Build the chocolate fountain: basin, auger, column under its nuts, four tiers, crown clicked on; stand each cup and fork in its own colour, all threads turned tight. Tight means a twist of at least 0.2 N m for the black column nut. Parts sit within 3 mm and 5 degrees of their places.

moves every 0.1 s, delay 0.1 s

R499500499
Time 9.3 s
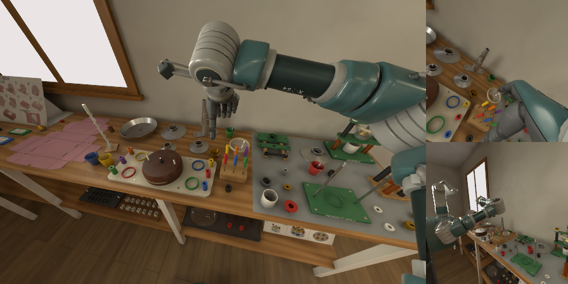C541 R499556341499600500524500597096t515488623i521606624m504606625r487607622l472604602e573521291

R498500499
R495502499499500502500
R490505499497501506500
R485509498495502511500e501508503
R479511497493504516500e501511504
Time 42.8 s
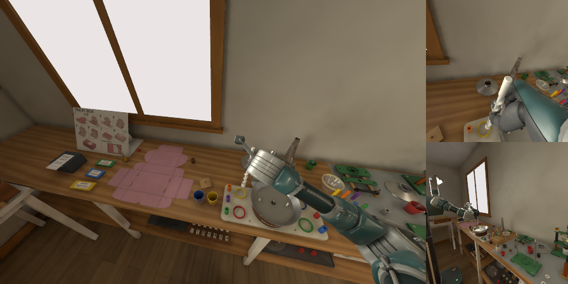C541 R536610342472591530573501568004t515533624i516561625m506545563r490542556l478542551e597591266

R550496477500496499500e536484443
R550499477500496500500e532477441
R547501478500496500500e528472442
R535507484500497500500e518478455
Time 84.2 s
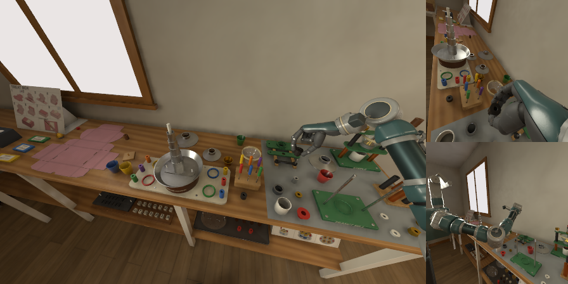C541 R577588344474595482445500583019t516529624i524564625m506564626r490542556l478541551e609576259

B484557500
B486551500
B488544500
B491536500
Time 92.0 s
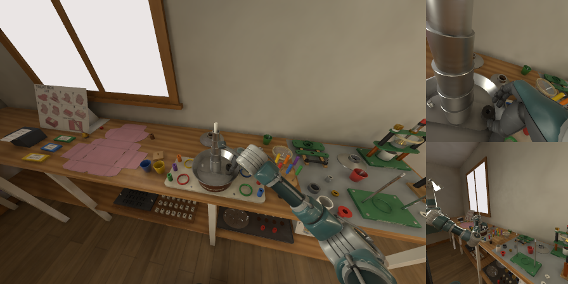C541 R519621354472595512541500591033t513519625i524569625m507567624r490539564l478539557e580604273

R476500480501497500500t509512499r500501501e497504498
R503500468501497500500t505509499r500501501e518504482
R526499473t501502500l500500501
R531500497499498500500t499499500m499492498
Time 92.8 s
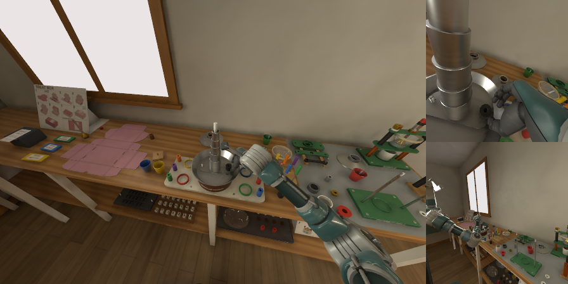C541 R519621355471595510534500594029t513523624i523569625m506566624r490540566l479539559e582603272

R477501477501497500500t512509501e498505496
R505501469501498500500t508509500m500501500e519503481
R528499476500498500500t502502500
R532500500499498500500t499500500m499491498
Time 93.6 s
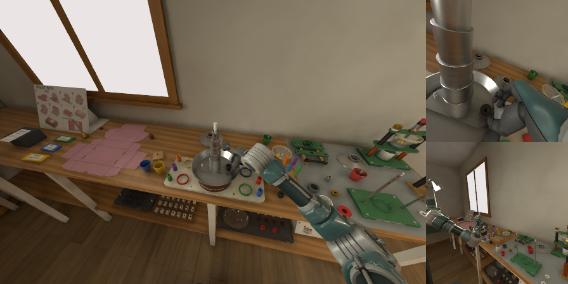C541 R518621355470595508527501596029t513523624i524568625m506566624r490540566l479539559e583602272

R479501476t512509500i500501500e500506494
R508501470501498500500t507508500e521502479
R531500478500497500500t502502500
R532501502499497500500t499500500m499492498
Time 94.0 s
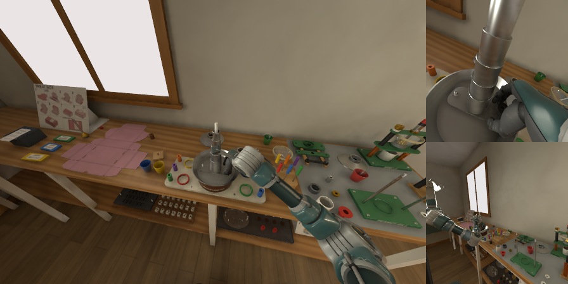C541 R512621349470595507523500597033t516525624i523569625m507577627r490540566l479539559e583603271

R517501522499498500500m499490498
R488499529500498500500i499493499m500498499
R467500521500498499500i500499500m500502500
R467500495500497500500t502501500
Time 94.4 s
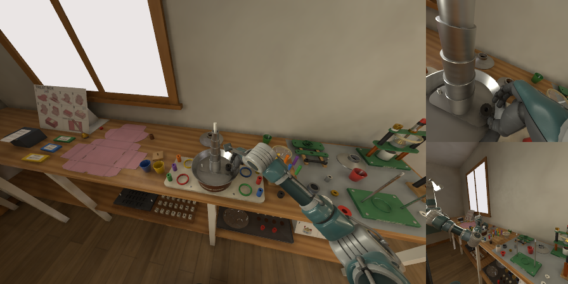C541 R518621355469595505519501598029t513523624i523569625m506567625r490540566l479539559e584601271

R480501474501497501500t512508500
R511500470501498500500t507508500e523501478
R533499481500498500500t501502500
R532500505499498499500
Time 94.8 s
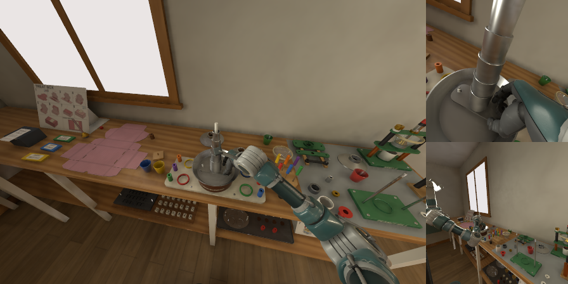C541 R512621348469595505515500599034t516524624i524569625m508577627r490540566l479539559e585603270

R515501524499498500500i498491499m499489498
R485499528500497500500i499493499m500498500
R465500518500497500500i500499500
R468500492500497500500t502501500
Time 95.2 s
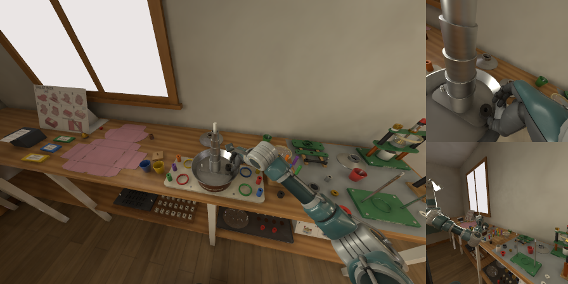C541 R518621355469595502511501599030t513523624i524569625m506567625r490540566l479539559e585600272

R479501473501498500500t513508501m500501500
R493500475t508508500
Rt502502500
Rt499500500
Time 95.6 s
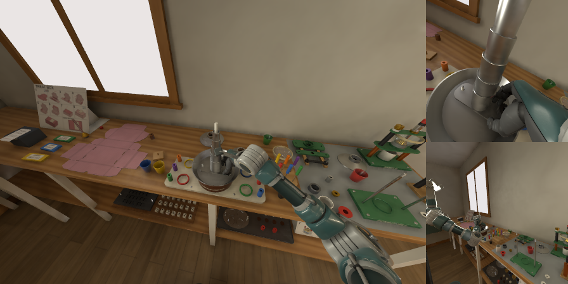C541 R510621349470595502508500600031t516524625i524569626m507573626r490540566l479539559e583603271

R500501498m499494499
R503501497m499493499
R519500494499499500500m499492498e517494489
R534501494499498500500m499491498e527490482
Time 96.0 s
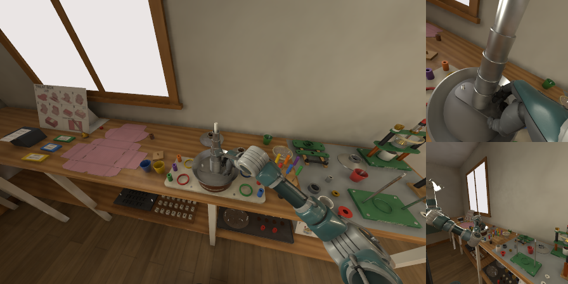C541 R511621348469595502507500600033t515525625i524569626m507575627r490540566l479539559e586602269

R533501510499498499500m498486496
R515501525499498499500m499485496
R484499527500498500500i498493499m500499500
R463500514500497500500i499498499m500504501
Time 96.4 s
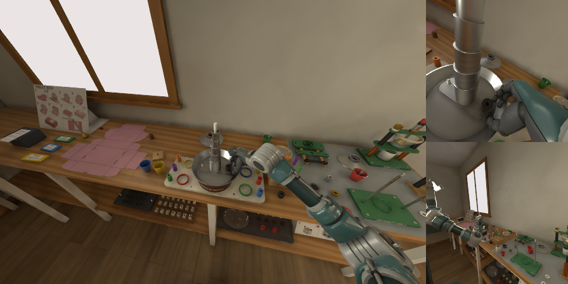C541 R520621353469595501504501600028t515524625i524570626m506565624r490540566l479539559e588599269

R468500489500497500500i500500499
R484501471501497500500t512508500i500501500m500503501
R514501472501498500500t508508499
R535499486500498500500t502502499
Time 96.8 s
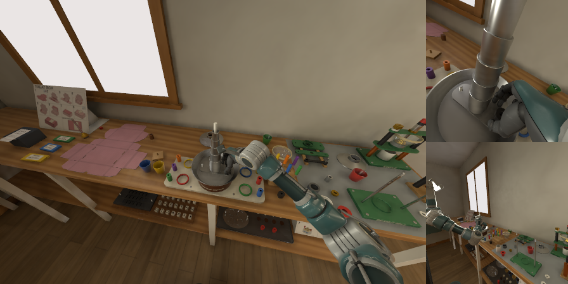C541 R511622351469595499500501600031t514523625i524569625m506569625r490540566l479539559e584601272

R531501510499498500500t499500500
R512501527499498500500i498492499m500489497
R482499526500498500500i499492499m500497499
R463499511500498499500i500498500m500500499e478499523
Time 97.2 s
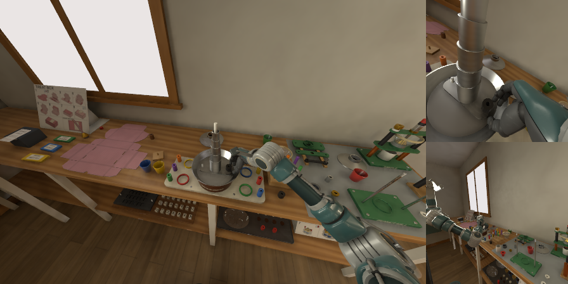C541 R520622353469595498496501600030t515525624i524571625m506569625r490540566l479539559e589599269

R469500486500497500500m500501500
R485501469501497501500t513507501i500501500
R516501474501498500500t509508500
R535500489500498500500t502502500
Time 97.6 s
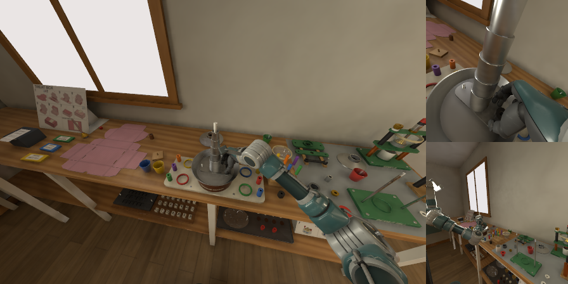C541 R511621350469595497492501600031t514523624i524569625m506569625r490540566l479539559e586600272

R530501512499498500500t499500500
R510501527499498499500m499489498
R480499524500497500500t499499500i499493499m500497500
R462499509500497500500i500498500m500500501
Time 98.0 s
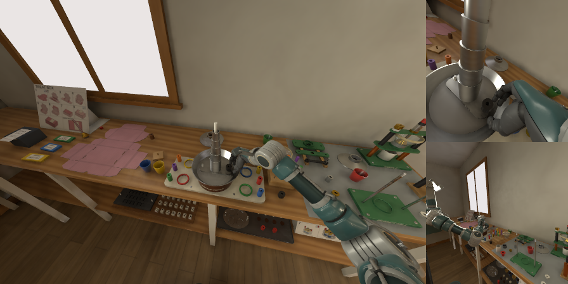C541 R520621353469595496489501599030t515525624i524570625m506569625r490540566l479539559e589598270

R470500484500497500500i500499500m500502500
R488501469500497500500t512507500i500501500
R519501475t508508500e524498477
R536500491500498500500t501502500
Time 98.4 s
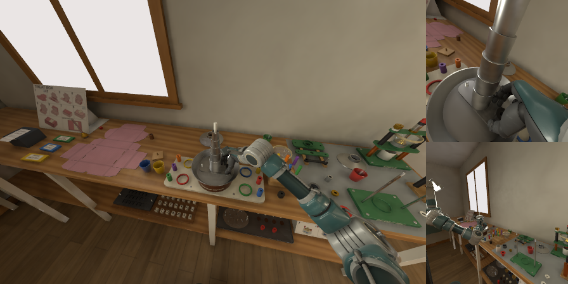C541 R511621350470595494484501599031t514523624i524569625m506569625r490540566l479539559e586599272

R529501515500498500500m499491498
R509501529499498499500i498492499m499488497
R479499523500497500500i498492499m500496499
R461500506i499498500m500500501
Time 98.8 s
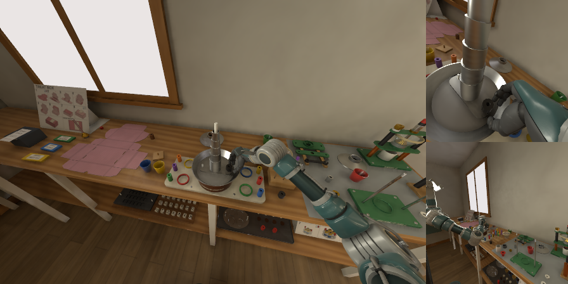C541 R520622354469595493481501598030t515525624i524570625m506569625r490540566l479539559e590597270

R471500482500498500500
R489501467500497501500t513505500i500501500
R516501475501497500500t516507501m500501500
R536500492500497500500t503502500
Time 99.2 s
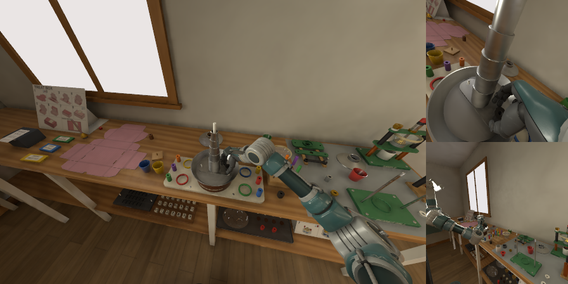C541 R511622350470595492477501597031t513523624i523569625m506569626r490540566l479539559e587598272

R526501504499494500500t499500500m499492497
R508501508499490499500m498486496
R494500509500488499500i496489499m499488497
R487499508500488500500i497488498m500498499
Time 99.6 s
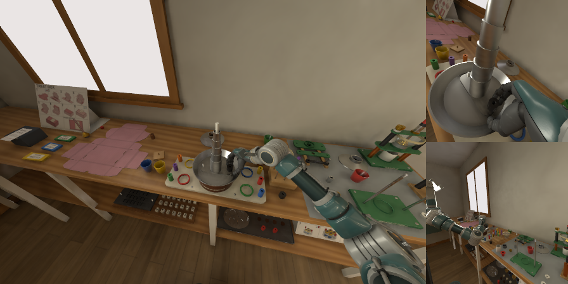C541 R519622350471595489467501595034t516525624i525577626m506570625r490540566l479539559e592596269

R489499505500493500500i498490498m500502501
Ri499493498
Rm500502501
Ri500498500
